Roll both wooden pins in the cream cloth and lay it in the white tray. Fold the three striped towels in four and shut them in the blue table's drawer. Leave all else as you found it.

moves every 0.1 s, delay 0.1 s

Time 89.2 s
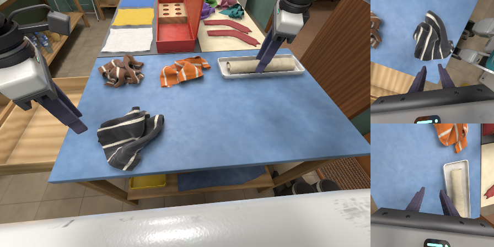C557 R563581363498599514526487596050e608529294 L437578301500600500559500420039e376522259 E495556

R477501482498505500500 L488500503500493500500
R474501479498505500500 L486500504500491500500
R472501478498506500500 L485501505500490500500
R469500476498506501500 L484501505500490500500
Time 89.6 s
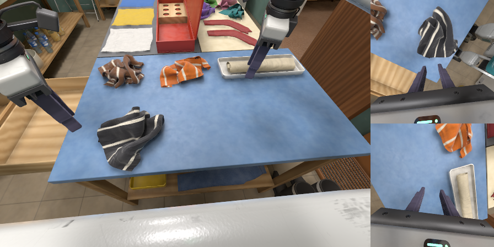C557 R552581353500599512533489594050e605530296 L431578302500600500570500428039e373524255 E495556

R467501474497506501497e489496507 L483501505500489500500
R466501473497507500500 L483501505500489500500
R463501472498508500500 L482501505501488500500
R462502471497508501500 L481501506501488501500
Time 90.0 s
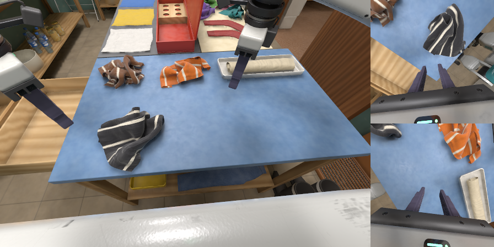C557 R539582343500600509542492590050e601529299 L424579304500600499579499439039e372525252 E495556

R462501470497508501500 L482501506500488501500
R462501470497508501500 L483501505500487500500
R461502470498508501500 L482501505500487500500
R461502469498508501500 L483501505500488500500
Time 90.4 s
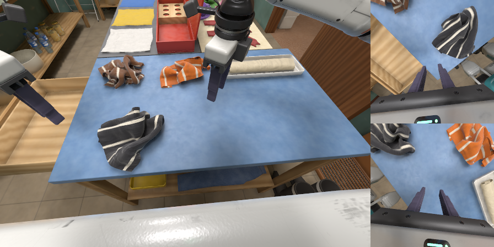C557 R522582330500600505553495585047e592529303 L416580307500600500590500456039e370526249 E495556

R461502470497508501500e470495509 L485501505500488500500
R462502471498509501500e468496508 L486501504500488500500
R463502472498509500497e466500507 L488502503500489500500
R464502473498508500500e468499505 L490502503500490500500
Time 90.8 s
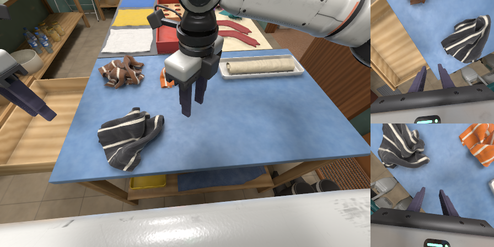C557 R502584315501600502565498576047e574529308 L408580309501600500597499475039e369527246 E495556

R466502475499508501500 L492502503500490501500
R468503476499508501500 L494501502500491501500e499496497
R470503478499508501500 L496502501500492500500e499497497
R471505479499509501500 L498502501500493500500
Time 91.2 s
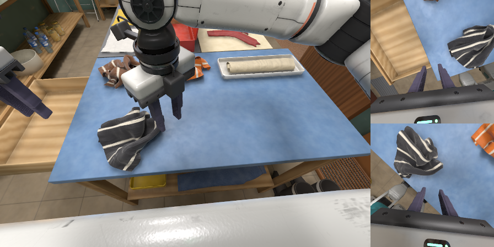C557 R489585305501600501573499569044e563528309 L405581310500600500599500488039e369526246 E495556

R471508479500509501500 L500504500500493500500
R471511479500510500500 L501504500501493500500
R471514480500510500500 L500505500501493500500
R472515481500509501500 L500505500500494500500
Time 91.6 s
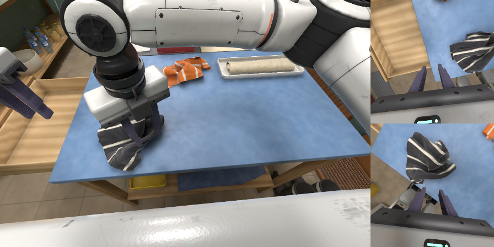C557 R476588295501600500582500557044e549528308 L405583310500600500600500500039e369527245 E495556

R475515483500509501500 L500505500499495500500
R481513486500507500500 L500504500500496500500
R485509490500505501500 L500503500500497500500
R492505494500503501500 L500502500500498500500
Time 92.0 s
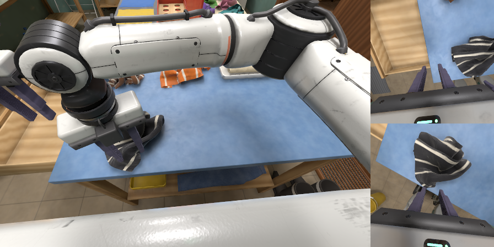C557 R465595287501600500589499545044e537532305 L405585310500600500600500508039e369527245 E495556

hold
R500500500
hold
R500501500500500500497
R499509500
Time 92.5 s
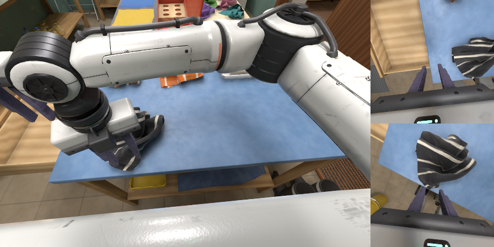C557 R463596286500600500590500543044e536532305 L405585310500600500600500510039e369528245 E495556

R498518500
R497525499
R497528498500500500495
R498526499
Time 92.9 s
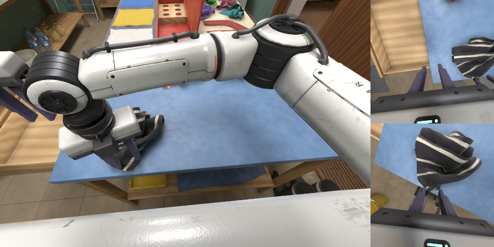C557 R463603286500600500590500543041e535536305 L405585310500600500600500510039e369528245 E495556

R499521500
R499514500
R499507500
R500504500
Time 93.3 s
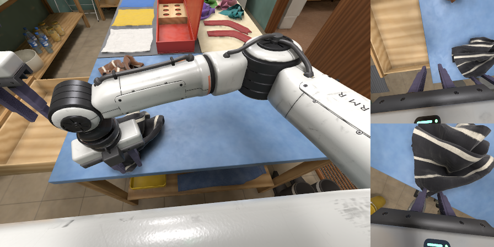C557 R462613286500600500590500543036e534541304 L405585310500600500600500510039e369528245 E495556

R501503500
R501502500
hold
L500500500
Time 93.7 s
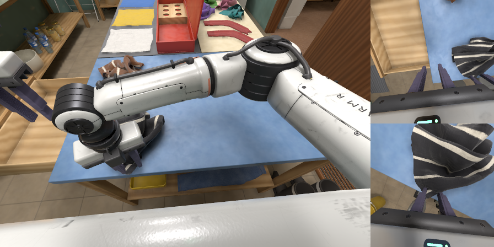C557 R462613286500600500590500543036e535542304 L405585310500600500600500510039e369528245 E495556

hold
R501502500500500500490
hold
R500502501500500499490e500497500
R500502503
R500502504
